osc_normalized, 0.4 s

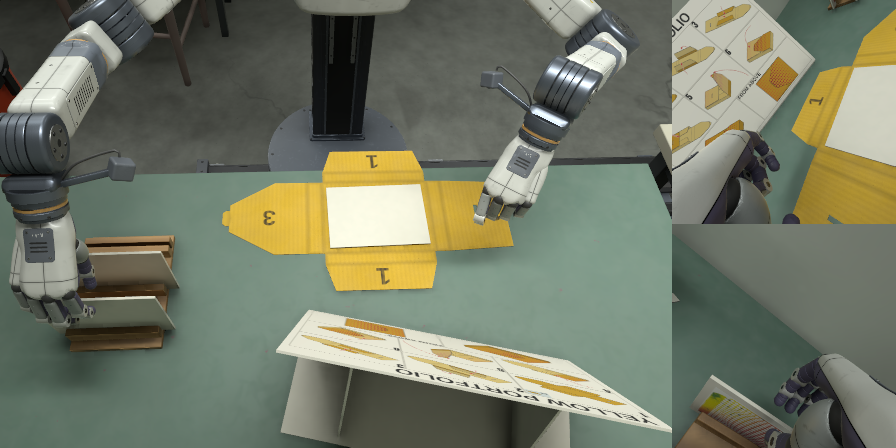R 770 -408 149, 0 0 -100, 100 0 0, 24, tips 15 27 125, 21 66 126, 4 67 126, -13 67 121, -27 69 109. L 606 195 91, -4 3 -100, -81 58 5, 30, tips 16 -16 107, 16 -78 107, 6 -43 74, -10 -40 66, -21 -39 60. Camera 1067 -108 832, -50 5 -86, 5 100 3

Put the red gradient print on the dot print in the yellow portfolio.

[-0.001, 0.000, -0.084, 0.000, 0.000, 0.000, 0.50, 0.000, 0.000, 0.000, 0.000, 0.000, 0.000, 0.000, 0.000, 0.000, 0.000, 0.000, 0.000, 0.000, 0.000, 0.000, 0.000, 0.000, 0.000, 0.000, 0.000, 0.000, 0.37, 0.000, 0.000, 0.000, 0.000, 0.000, 0.000, 0.000, 0.000, 0.000, 0.000, 0.000, 0.000, 0.000, 0.000, 0.000]
